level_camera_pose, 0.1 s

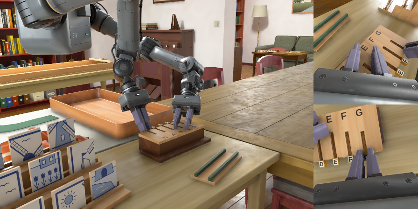R -45 331 923, 35 85 -39, -74 0 -67, 11. L 74 322 921, -26 45 -85, -95 1 30, 27. Base. Camera 398, -1 26 96, 100 2 0
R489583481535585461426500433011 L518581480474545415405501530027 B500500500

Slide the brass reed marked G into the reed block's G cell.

R488583481535585462426500433027 L517586482475550417404500529027
